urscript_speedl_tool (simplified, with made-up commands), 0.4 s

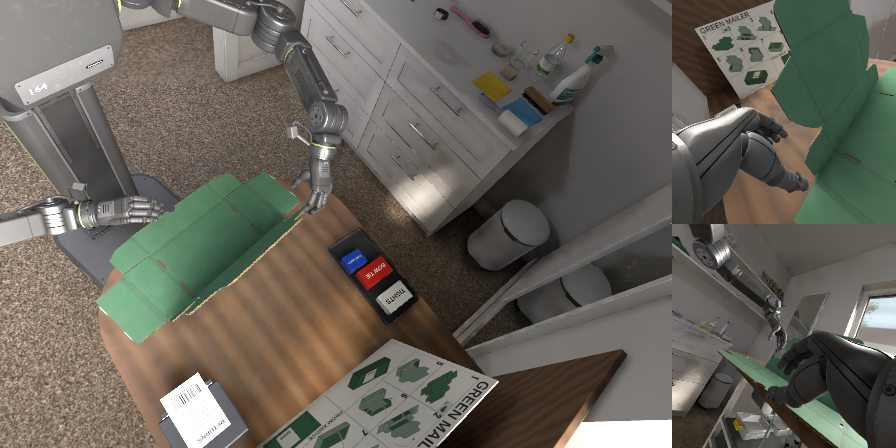R -259 858 472, 77 57 28, 60 -80 -4, 25, tips 13 21 105, 18 59 105, 4 58 105, -11 59 102, -23 60 92. L 83 774 499, -38 92 -12, -42 -5 91, 58, tips 13 -4 106, 17 -73 106, 3 -75 105, -10 -77 102, -24 -78 91. Base. Camera 888, 19 86 48, 98 -22 0

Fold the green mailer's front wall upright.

right: speedl(in_tool([0.001, 0.000, -0.002, 0.00, 0.00, 0.00]), a=5)
right: rq_move(176)
right: set_thumb([0.000, 0.000, 0.000])
right: set_index([0.000, 0.000, 0.000])
right: set_middle([0.000, 0.000, 0.000])
right: set_ring([0.000, 0.000, 0.000])
right: set_little([0.000, 0.000, 0.000])
left: speedl(in_tool([0.066, 0.092, 0.026, -0.07, -0.39, 0.58]), a=5)
left: rq_move(106)
left: set_thumb([0.000, -0.039, 0.001])
left: set_index([0.000, 0.024, 0.000])
left: set_middle([0.000, 0.012, -0.003])
left: set_ring([0.000, 0.000, 0.000])
left: set_little([0.000, 0.000, 0.000])
set_base([0.000, 0.000, 0.000])
